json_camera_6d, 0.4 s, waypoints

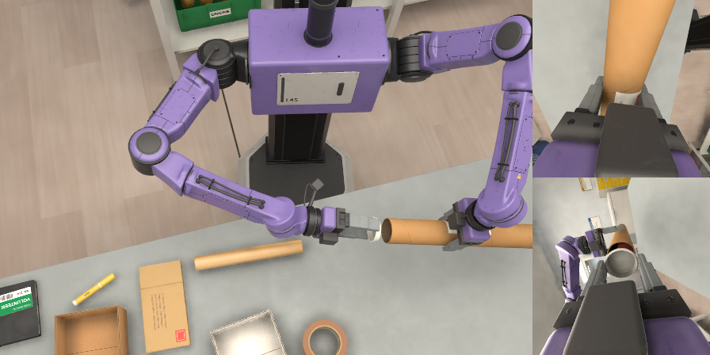R 237 119 1196, 98 14 16, -20 38 91, 57. L 436 135 1237, -21 38 90, -2 -92 39, 59. Base. Camera 1377, 0 -38 -92
{"right": {"position": [0.237, 0.119, 1.196], "rotation": [-0.067, 0.916, -0.395, -0.197, 0.376, 0.905], "gripper": 0.057}, "left": {"position": [0.436, 0.135, 1.237], "rotation": [-0.977, -0.062, -0.203, -0.022, -0.922, 0.387], "gripper": 0.059}, "base": [0.000, 0.000, 0.000]}

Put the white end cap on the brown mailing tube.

{"right": {"position": [0.249, 0.122, 1.197], "rotation": [-0.058, 0.917, -0.396, -0.197, 0.378, 0.905], "gripper": 0.048}, "left": {"position": [0.436, 0.135, 1.237], "rotation": [-0.981, -0.055, -0.188, -0.023, -0.922, 0.387], "gripper": 0.049}, "base": [0.000, 0.000, 0.000]}
